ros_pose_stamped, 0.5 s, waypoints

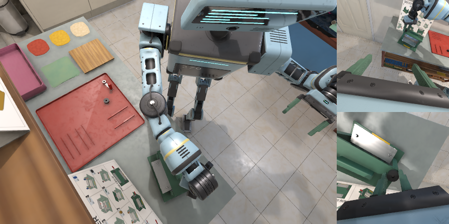R 636 -10 148, 1 -1 -100, 29 96 0, 31. L 367 368 352, 58 -52 -62, -67 -75 1, 110. Base. Camera 664 -170 947, -41 4 -91, -10 99 9
right_pose: {position: {x: 0.6359, y: -0.0096, z: 0.1480}, orientation: {x: 0.147, y: 0.989, z: -0.003, w: 0.004}}
right_gripper: {position: 0.0309}
left_pose: {position: {x: 0.3666, y: 0.3679, z: 0.3516}, orientation: {x: 0.843, y: -0.319, z: 0.404, w: 0.159}}
left_gripper: {position: 0.1100}
base: {forward: 0.0000, left: 0.0000, turn_left: 0.000}

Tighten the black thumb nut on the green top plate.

right_pose: {position: {x: 0.6358, y: -0.0109, z: 0.1485}, orientation: {x: 0.647, y: 0.762, z: -0.004, w: 0.002}}
right_gripper: {position: 0.0000}
left_pose: {position: {x: 0.3661, y: 0.3676, z: 0.3518}, orientation: {x: 0.843, y: -0.319, z: 0.402, w: 0.158}}
base: {forward: -0.0003, left: -0.0001, turn_left: 0.000}
